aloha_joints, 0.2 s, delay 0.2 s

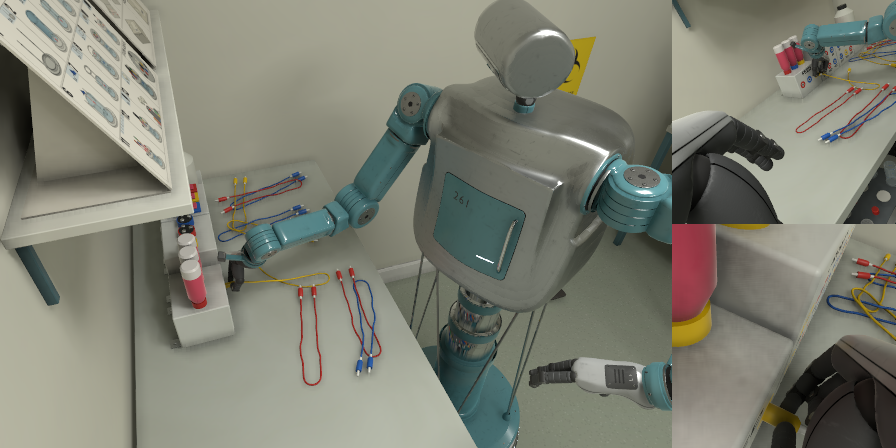R joints 28 13 0 78 -19 -91 117, 523 -421 46, 43 2 -90, -39 -90 -21, 0, tips 15 38 105, 18 59 108, 6 45 63. L joints 85 104 -95 122 133 -53 -48, 290 328 251, -18 -34 -92, -64 75 -15, 96, tips 15 12 123, 21 -106 124, 4 -106 125. Torso joints 372. Base. Camera 884 410 978, -51 -58 -64, -75 66 0
[1.489, 1.806, -1.662, 2.126, 2.326, -0.930, -0.830, 1.00, 0.015, 0.012, 0.123, 0.021, -0.106, 0.124, 0.004, -0.106, 0.125, 0.481, 0.225, -0.007, 1.353, -0.331, -1.595, 2.046, 0.00, 0.015, 0.038, 0.105, 0.018, 0.059, 0.108, 0.006, 0.045, 0.063, 0.372, 0.000, 0.000, 0.000]

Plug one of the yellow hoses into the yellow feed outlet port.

[1.489, 1.805, -1.662, 2.125, 2.327, -0.930, -0.830, 1.00, 0.015, 0.012, 0.123, 0.021, -0.106, 0.124, 0.004, -0.106, 0.125, 0.459, 0.225, -0.004, 1.381, -0.332, -1.587, 2.043, 0.00, 0.022, 0.062, 0.086, 0.025, 0.031, 0.086, 0.006, 0.045, 0.063, 0.372, 0.000, 0.000, 0.000]
